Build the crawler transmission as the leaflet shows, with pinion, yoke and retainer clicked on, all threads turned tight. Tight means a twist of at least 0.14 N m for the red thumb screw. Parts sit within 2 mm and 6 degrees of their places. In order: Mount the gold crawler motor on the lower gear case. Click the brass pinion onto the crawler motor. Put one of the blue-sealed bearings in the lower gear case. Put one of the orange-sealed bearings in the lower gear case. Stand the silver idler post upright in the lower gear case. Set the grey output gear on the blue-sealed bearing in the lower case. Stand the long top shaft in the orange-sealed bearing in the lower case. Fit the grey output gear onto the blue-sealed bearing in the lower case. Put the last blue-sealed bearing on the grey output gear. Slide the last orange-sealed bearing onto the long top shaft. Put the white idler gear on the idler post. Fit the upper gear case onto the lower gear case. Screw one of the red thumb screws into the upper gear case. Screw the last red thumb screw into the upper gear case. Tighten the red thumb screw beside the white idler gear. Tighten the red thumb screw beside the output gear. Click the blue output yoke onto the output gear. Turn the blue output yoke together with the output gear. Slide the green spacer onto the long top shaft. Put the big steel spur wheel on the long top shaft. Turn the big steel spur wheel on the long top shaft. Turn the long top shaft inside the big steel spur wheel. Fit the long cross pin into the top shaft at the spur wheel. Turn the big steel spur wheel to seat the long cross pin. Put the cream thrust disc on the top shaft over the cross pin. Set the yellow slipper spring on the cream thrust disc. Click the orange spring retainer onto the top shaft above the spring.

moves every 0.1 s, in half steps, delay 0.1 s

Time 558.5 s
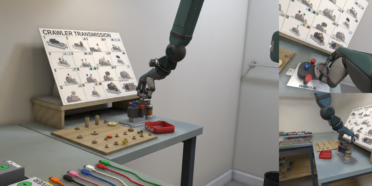C509 R507555573481597488447500585004t518533606i518561608m507543574e561424534

hold
Ri501495500
Rt500497500i501495500
Rt500497500i500499500
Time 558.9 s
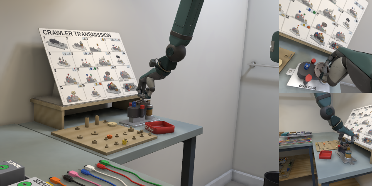C509 R507555573481597488447500585000t518536607i519556608m507543574e561424534

Rt500500498i500498498m500501499
Rt500505497i500498497m500500497
Ri501497498
R500500500501496497500i501496499m500500497
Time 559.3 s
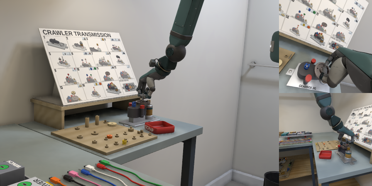C509 R507555573481597488447500585000t517536605i519555607m507543572e561424534

R498500501504488491500t501504499m500500497
R497500499510478485500m500500497
R499500498514472483500i501495498m500500497
R499500498514472483500t500505499i500495498m500500497
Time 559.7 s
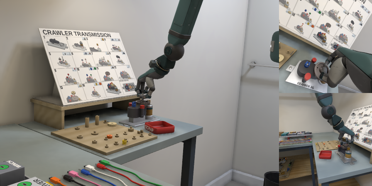C509 R507555573490599492436500577000t518536606i520554608m507543568e561423533

R497500499515472485500m500500497
R497500499515470485500
R499500498516470487500m500500497
R500500500516472487500
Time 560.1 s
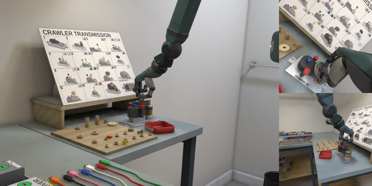C509 R507555573502600502421500562000t518536606i519554608m507543565e561423532

R500500500517472489500
R499500498518472491500i501495497m500501499
R499502498519472490500
R499502498518474491500
